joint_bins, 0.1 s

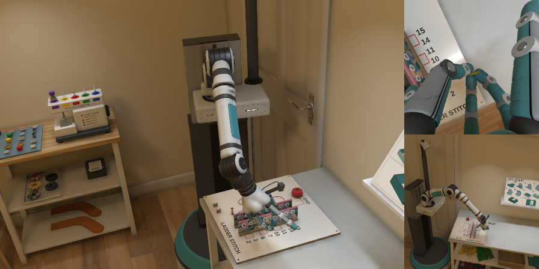R joints 3 56 73 37 48 39, 753 79 126, 16 44 -88, 43 -84 -34, 3, tips 0 -9 145, 97 -31 142, 7 8 146, -6 8 145, -99 -32 140. Torso joints 738. Base. Camera 1838 -166 1095, -88 4 -48, 9 99 -9

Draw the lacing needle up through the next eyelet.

128 121 131 136 124 114 0 128 128 128 128 128 128 128 128 128 128 128 128 130 129 129 128 128 128 128
